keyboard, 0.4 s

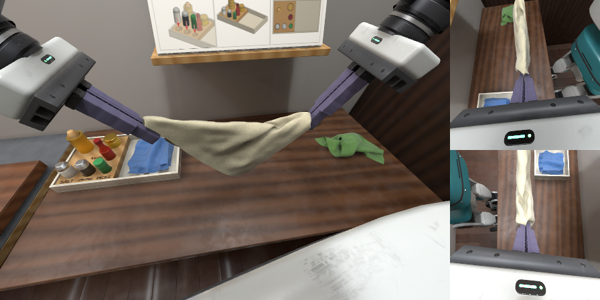R 181 221 277, -42 91 -1, 0 1 100, 2. L -138 209 223, 60 79 12, 20 0 -98, 2. Base. Head -19 49. Camera 1302, 0 75 66, 100 0 0

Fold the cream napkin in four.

R> d4 q1 l2 x2 L> a3 f3 s2 k1 e1 j2 z3
